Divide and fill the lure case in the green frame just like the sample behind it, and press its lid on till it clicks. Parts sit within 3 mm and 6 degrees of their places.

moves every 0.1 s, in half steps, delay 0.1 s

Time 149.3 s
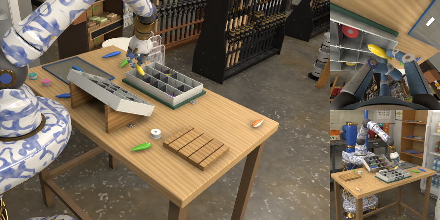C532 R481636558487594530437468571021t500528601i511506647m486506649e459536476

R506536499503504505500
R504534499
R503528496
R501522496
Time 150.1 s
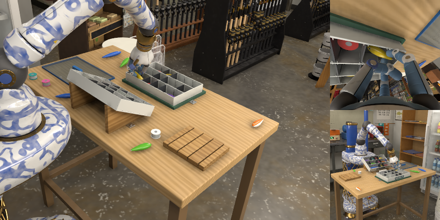C532 R482646558485594532438466571021t500528601i511506647m486506648e463541476

Rt500500498
Rm502499499
Rt500501500i503502500m498501500
Rt500500501m497502500
Rt500500502
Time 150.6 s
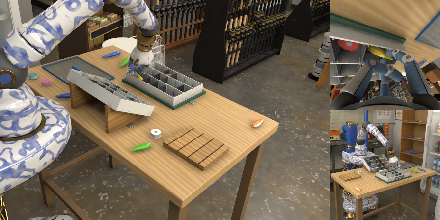C532 R482646558485594532438466571022t500528600i512507647m486507648e463541476

Rt500500501i503501500m495501501
Rt500499499m494501501
Rt500499499i504500500m493500502
hold
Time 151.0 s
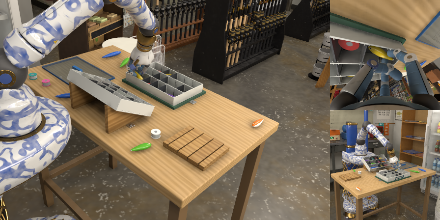C532 R482646558485594532439466571022t500527600i512507646m486508647e463541476

hold
hold
hold
Rt500501500i503502500m497502500
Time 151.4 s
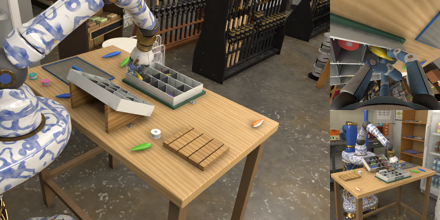C532 R482646558485594532439466571022t500527600i512507645m486507648e463541476

hold
Rt500501501
Rt500501502i503501500m497501500
Rm496500500
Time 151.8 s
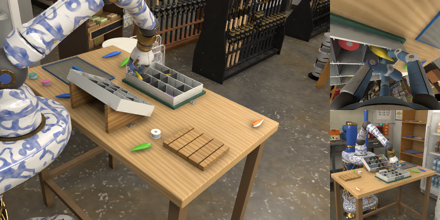C532 R482646558485594532439466571024t500528601i513509645m486508647e463541476

Ri504500499m495500500
hold
hold
R500500500
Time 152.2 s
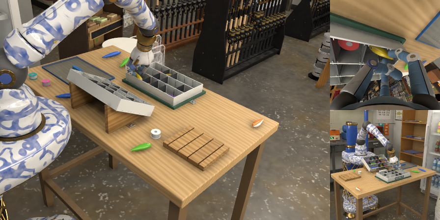C532 R482646558485594532439466571025t500529602i514509643m485508645e463541476

hold
hold
R500498500i509505503m495503503
R500492502i511505504m493504503
R495472507500496498500i511505504m492504503
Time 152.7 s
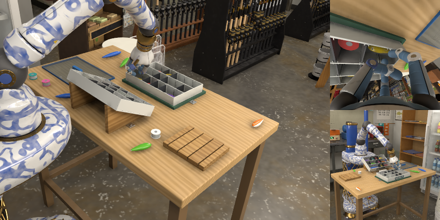C532 R482645558485594532439466571029t500529602i517511644m484509646e463541476

R485454518501488492500i511504503m490504503
R465460546502472482500i504501502m494502502
R446478571504456474500i497498500m501500499
R438494582502448470500i493497499m504499498
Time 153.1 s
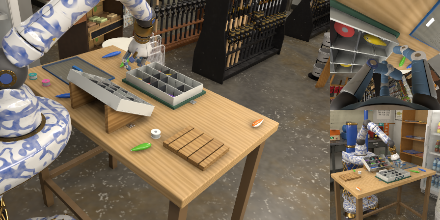C532 R476638567490595531422473557041t500529602i526514647m476512649e457538481

R441498579503444466500m504499498
R445498575501442466500
R448498570499442465500i498499500m502500499
R448500568499442465500m501500499
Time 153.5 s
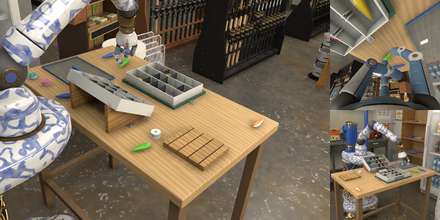C532 R465637581499596529403492524035t500529602i521512646m479512647e449541494

R449500566496442467500
R451500566494442467500
R450500568492442467500
R446500571490442468500
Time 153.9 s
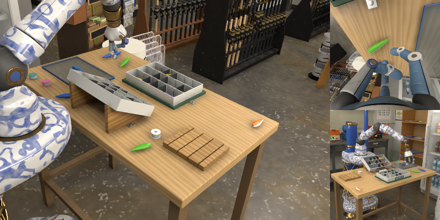C532 R454637597512596527405518475034t500529602i520511647m480512646e440548505

R443500575490444468500
R443506579490446470500
R445512577489452474500
R460526553492468483500
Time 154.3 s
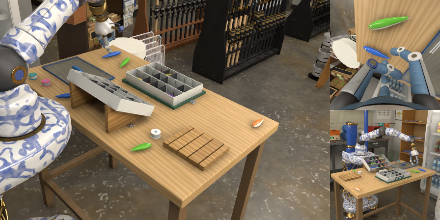C532 R444638612520595525425531442034t500529602i520511647m480512646e427563518

R478534527497482490500
R494522511501492494500
hold
R500500500500500500500
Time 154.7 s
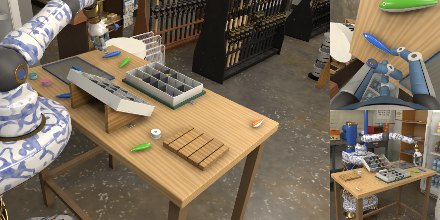C532 R439643618524594525435534432034t500529602i520511647m480512646e423570522

hold
hold
hold
hold
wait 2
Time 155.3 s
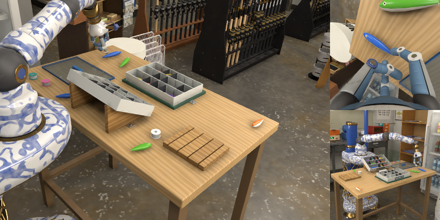C532 R439643617524594525435534432034t500529602i520511647m480512646e423570522

hold
hold
hold
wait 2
R503510505
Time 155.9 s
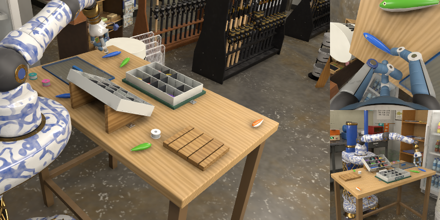C532 R439643617524594525435534432034t500529602i520511647m480512646e423570522

R505520509
R503528508
R500528502
R500524500
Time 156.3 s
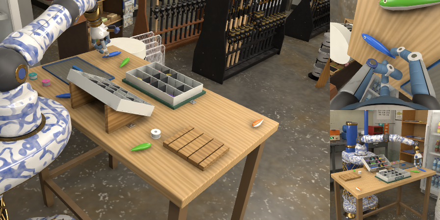C532 R440648619524594524435534432034t500529602i520511647m480512646e422576523

R502520500
R500514500
R500510500
hold
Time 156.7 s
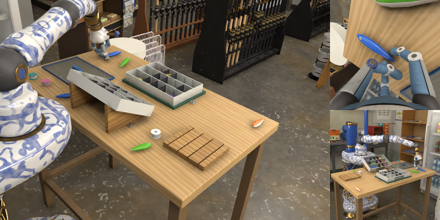C532 R440651619524594525435534432033t500529602i520511646m480511646e422577523

hold
Ri500502501
Ri500503501m500501501
hold
R500500500i501504502m500501502
R500498500i501505502
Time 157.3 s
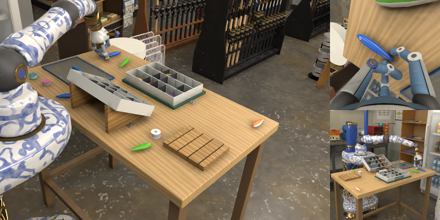C532 R440651619524594525435534432033t500529602i520511646m480511647e422577523

R500498500i501500500m499500500
Rm499500498
Ri501498498
Ri500499499m500500499
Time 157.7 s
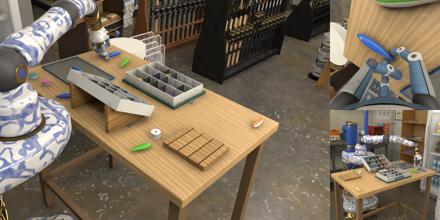C532 R440651619524594525435534432034t500529602i520511646m480511646e422577523

Ri496498501m504497501
Ri495498501
Rm504497501
Ri494497499m506497499
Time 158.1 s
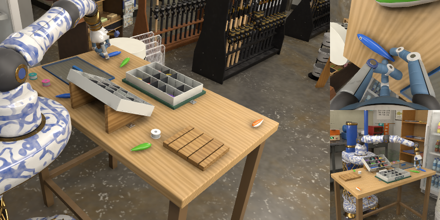C532 R440651619524594525435534432029t500529602i517509647m483509647e422577523

Ri494496499m507497499
Ri493496498m507496498
Ri493496498m507496498
Ri492497497m508496497
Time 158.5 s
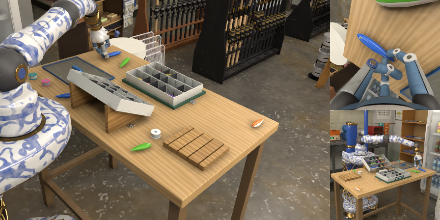C532 R440651619524594525435534432020t500529602i512506646m489506646e422577523

hold
Rt500500499m507499497
Rt500499499
hold
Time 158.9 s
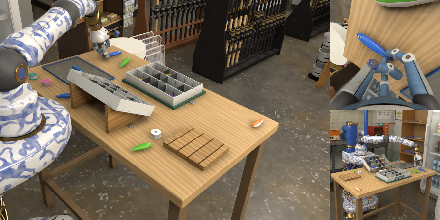C532 R440651619524594525435534432018t500528601i511504646m489504646e422577523

Rt500499499
hold
R502494498
R500490498
R500478500
R502466500
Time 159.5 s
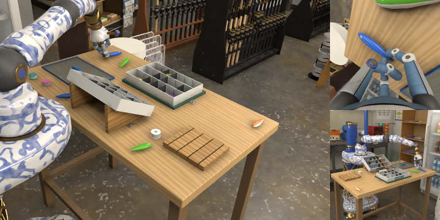C532 R440649619524594525435534432018t500527600i511504646m489504646e422576523

R509448493502506502500
R523438481501514506500
R547440464501526508500
R574452448501536510500
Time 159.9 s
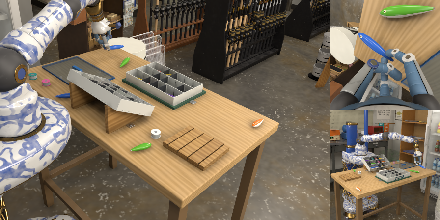C532 R447636613523595523425532442018t500527601i511504646m489504646e426566520

R592468434500544512500
R599480429500550514500
R601492427500554514500
R601496427500558514500
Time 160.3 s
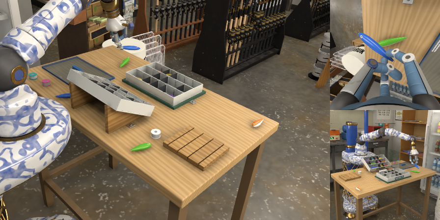C532 R468633598521597515406524475018t500527600i511504646m489504646e438556511

R601498427498562512500
R601500427499564510500
R601500427499562510500
R603500425499562508500
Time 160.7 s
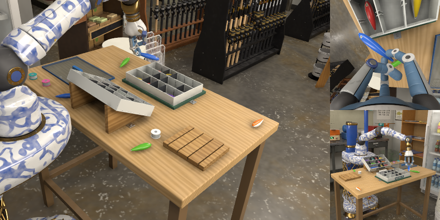C532 R487633584518598508403517515018t500527601i511504646m489504646e447554505

R603500425497560506500
R601500427497556504500
R599500429497552504500
R594500432498546502500
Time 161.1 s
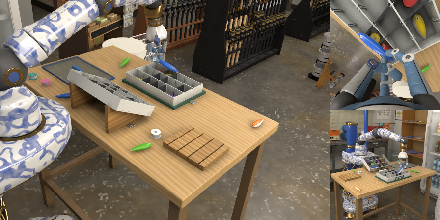C532 R509633568516599499417514553018t500527600i511504646m489504646e456559500

R583500441498536500500
R569500451498526500500
R549504464498516500500
R529510478500508500500
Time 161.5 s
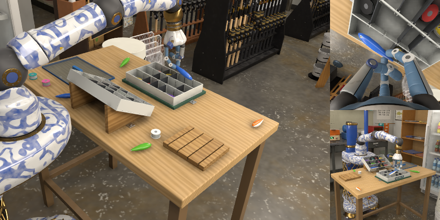C532 R524634557515599495430514570018t500527600i511504646m489504646e462566498

R514506490500504498500
R505500497
R500500500
hold
